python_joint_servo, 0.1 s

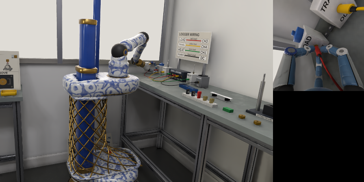R joints -30 67 35 82 53 -70 131, 624 423 889, 94 0 -35, -35 0 -94, 21, tips 0 -20 142, 13 7 142, -17 11 143. Torso joints 525. Base. Camera -535 -1439 1190, 45 86 -23, 89 -44 7
arm.servo_j([-0.527, 1.176, 0.602, 1.433, 0.917, -1.223, 2.294])
arm.gripper.move(0.021)
arm.move_thumb(0.000, -0.020, 0.142)
arm.move_index(0.013, 0.007, 0.142)
arm.move_middle(-0.017, 0.011, 0.143)
torso.move(0.525)
base.move(0.000, 0.000, 0.000)

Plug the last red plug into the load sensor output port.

arm.servo_j([-0.527, 1.176, 0.603, 1.432, 0.918, -1.222, 2.293])
arm.gripper.move(0.035)
arm.move_thumb(0.000, -0.028, 0.144)
arm.move_index(0.022, 0.013, 0.143)
arm.move_middle(-0.021, 0.013, 0.144)
